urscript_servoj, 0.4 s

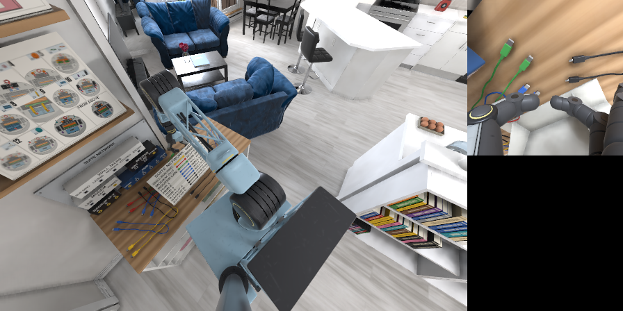R joints -4 68 -5 79 12 47 107, 766 25 924, -23 6 -97, -42 -91 4, 16, tips 0 -21 158, 30 122 160, 0 18 160, -30 125 156. Torso joints 760. Base. Camera -7 159 1898, 41 -35 -84, -65 -76 0
servoj([-0.0615, 1.1782, -0.0846, 1.3773, 0.2013, 0.8267, 1.8716])
rq_move(228)
set_thumb([0.000, -0.021, 0.158])
set_index([0.030, 0.122, 0.160])
set_middle([0.000, 0.018, 0.160])
set_ring([-0.030, 0.125, 0.156])
set_torso([0.760])
set_base([0.000, 0.000, 0.0000])

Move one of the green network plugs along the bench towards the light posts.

servoj([0.0023, 1.2884, -0.0640, 1.2181, 0.4171, 0.9147, 2.1423])
rq_move(229)
set_index([0.030, 0.125, 0.156])
set_base([0.000, 0.000, 0.0003])
